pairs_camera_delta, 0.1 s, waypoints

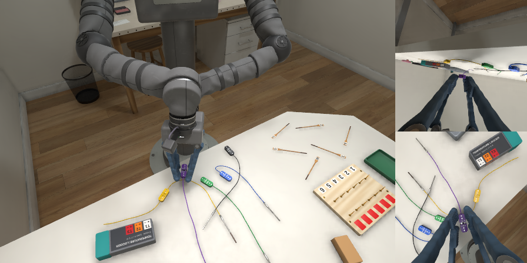R -41 122 638, -3 87 50, -100 -7 6, 14. L -38 94 660, -6 93 -36, 100 5 -4, 22. Camera 1381, -1 -69 -72

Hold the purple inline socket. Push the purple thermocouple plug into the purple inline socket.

R: position x=+0 y=+0 z=+0 rotation rx=+0.0 ry=-0.4 rz=-0.4 grip=-14 | L: position x=+0 y=-1 z=+0 rotation rx=+0.1 ry=+0.4 rz=+0.3 grip=-1
